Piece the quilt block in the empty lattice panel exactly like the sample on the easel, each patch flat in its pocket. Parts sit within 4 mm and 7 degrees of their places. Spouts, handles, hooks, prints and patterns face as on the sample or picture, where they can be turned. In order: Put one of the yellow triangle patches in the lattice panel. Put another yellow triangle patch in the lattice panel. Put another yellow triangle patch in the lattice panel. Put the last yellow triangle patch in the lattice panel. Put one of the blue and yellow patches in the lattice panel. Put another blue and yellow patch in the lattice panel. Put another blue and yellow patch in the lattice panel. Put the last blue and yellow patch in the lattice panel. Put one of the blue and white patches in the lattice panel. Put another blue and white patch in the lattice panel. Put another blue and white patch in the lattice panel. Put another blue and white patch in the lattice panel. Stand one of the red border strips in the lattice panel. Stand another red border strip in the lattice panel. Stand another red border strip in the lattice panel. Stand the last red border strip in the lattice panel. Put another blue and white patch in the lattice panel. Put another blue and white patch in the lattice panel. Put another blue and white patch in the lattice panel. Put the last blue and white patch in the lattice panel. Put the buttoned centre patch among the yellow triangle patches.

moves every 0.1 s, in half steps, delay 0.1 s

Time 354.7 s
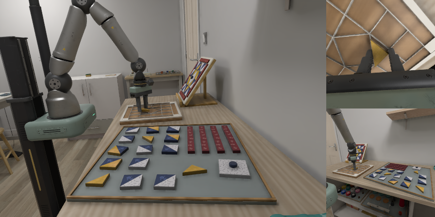C516 R471578517500600500431500428033e419446508

R500512500
R500508500500500500504
hold
R500498500
R499482498
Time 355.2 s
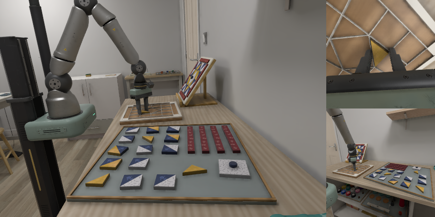C516 R471581518500600500431500428037e421447508

R501462493500502500507
R505452472500504500500
R508454446501506502500
R513468422501506502500
R517484407500504500500
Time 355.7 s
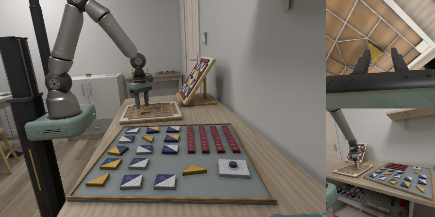C516 R472572511500600500429500430044e414444505

R516494400500506500500
R515498399500506500500
R517500398500506500500e516508458
R518500400500506500500
R516502400500506500500
